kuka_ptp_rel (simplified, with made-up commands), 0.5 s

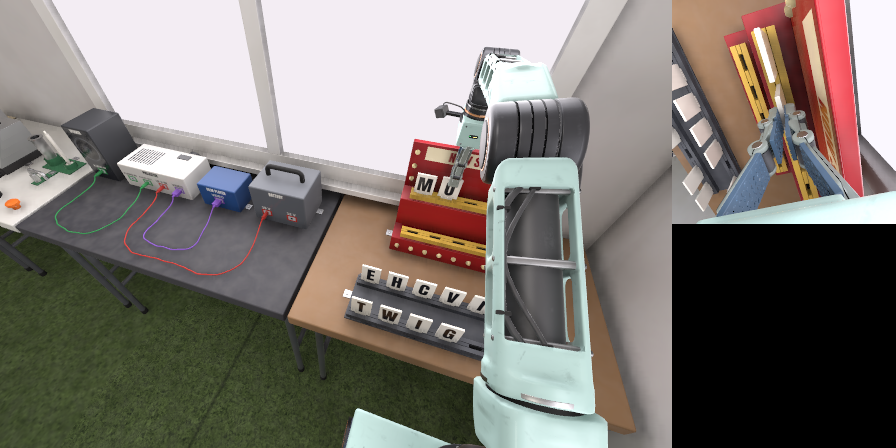R joints -11 56 -14 47 11 78 -89, 693 65 245, 0 0 -100, 100 0 0, 5. Torso joints 355. Base. Camera -5 161 751, 64 22 -74, 32 -95 0

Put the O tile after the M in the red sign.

PTP_REL {A1 0.00, A2 0.40, A3 0.09, A4 0.07, A5 -0.01, A6 -0.51, A7 0.02}
GRIP(18.6)
